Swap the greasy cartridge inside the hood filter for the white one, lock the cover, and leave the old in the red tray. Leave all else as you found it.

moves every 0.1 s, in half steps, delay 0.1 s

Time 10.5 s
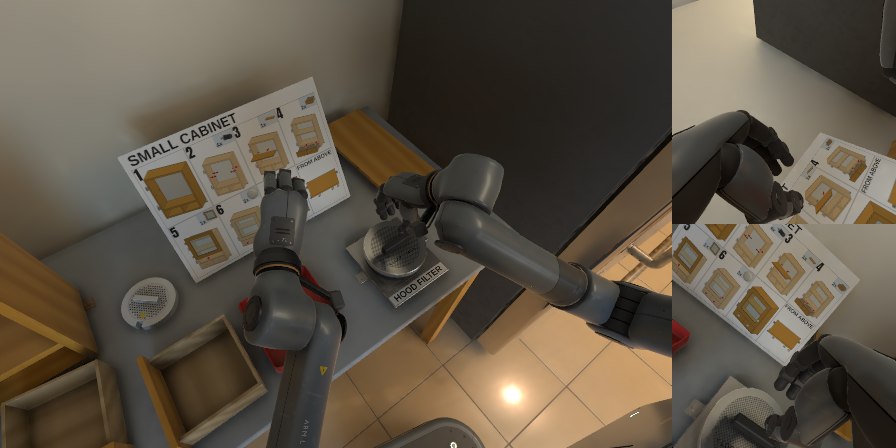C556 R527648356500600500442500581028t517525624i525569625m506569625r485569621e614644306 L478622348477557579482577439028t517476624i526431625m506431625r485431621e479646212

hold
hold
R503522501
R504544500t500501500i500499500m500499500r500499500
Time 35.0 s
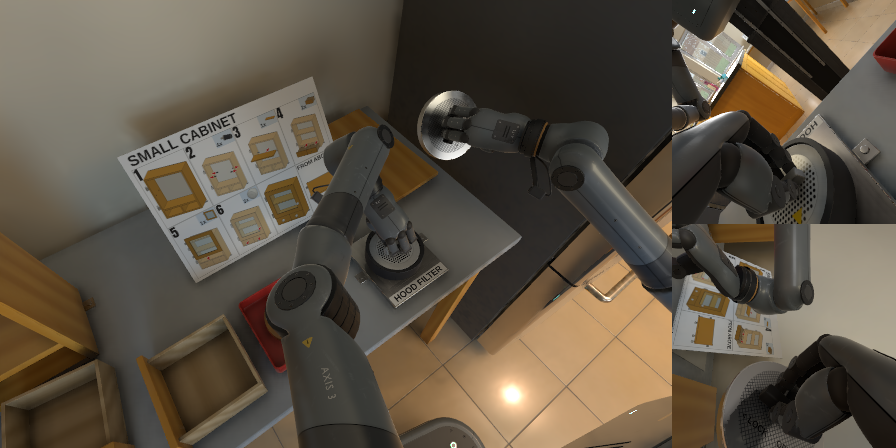C556 R558627395465555576410458489007t517535623i525559625m506558625r487557621e648640298 L528672354526596502443514581006t517465623i524443625m506442625r487446621e493606292

L500508500
L500508500
L499508498
L499508498
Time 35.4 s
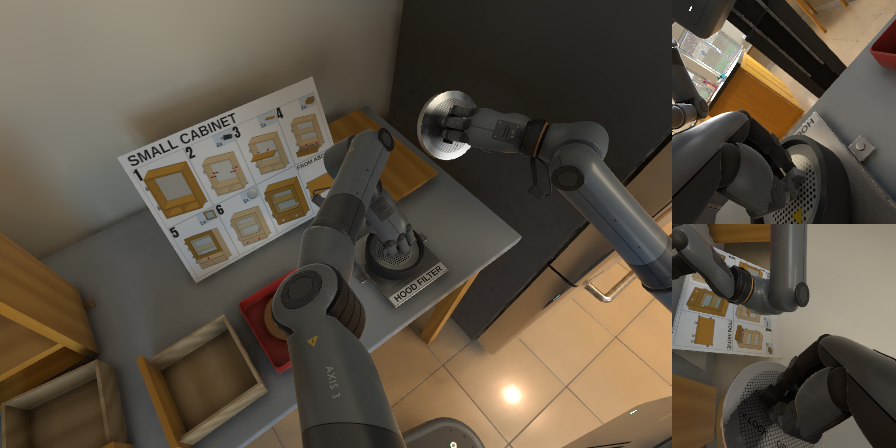C556 R558627395465555576410458489007t517535623i525559625m506558625r487557621e648640298 L528673354526596502443514581006t517465623i524443625m506442625r487446620e494607292

L500510500
L500510500
L500500500
hold
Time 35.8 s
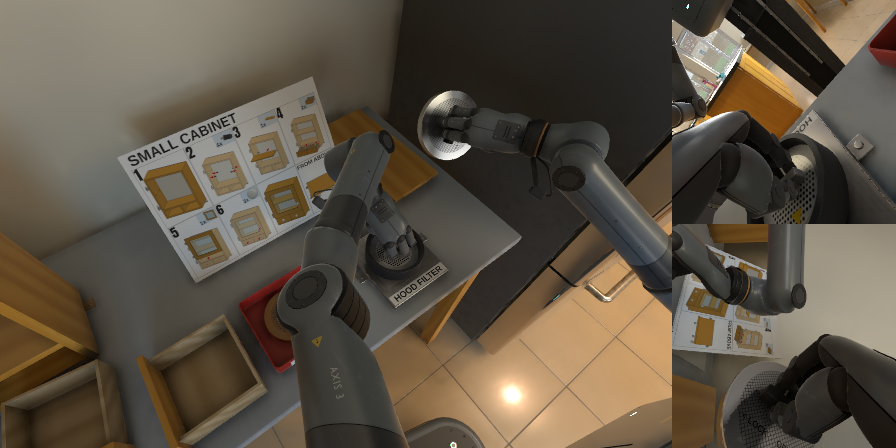C556 R558627394465555576410458489007t517535623i525559625m506558625r487557621e648640298 L528674354526597502443513581006t517465623i524443625m506442625r487445621e495607292

hold
L499500498
hold
hold
